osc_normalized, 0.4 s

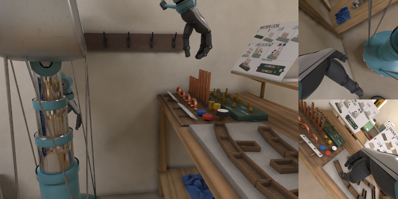R 437 -328 1052, -15 1 -99, 97 -20 -15, 22, tips 15 28 124, 21 66 126, 4 66 125. L 71 254 666, -52 0 -85, -85 0 52, 96, tips 15 12 123, 21 -106 124, 4 -106 125. Base. Camera -10 -893 1078, 44 87 -25, 89 -45 0

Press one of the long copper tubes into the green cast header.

[0.000, 0.000, 0.000, 0.000, 0.000, 0.000, 0.52, 0.000, 0.000, 0.000, 0.000, 0.000, 0.000, 0.000, 0.000, 0.000, 0.000, 0.000, 0.000, 0.000, 0.000, 0.000, -1.00, 0.000, 0.000, 0.000, 0.000, 0.000, 0.000, 0.000, 0.000, 0.000, 0.663, 0.094, 0.379]
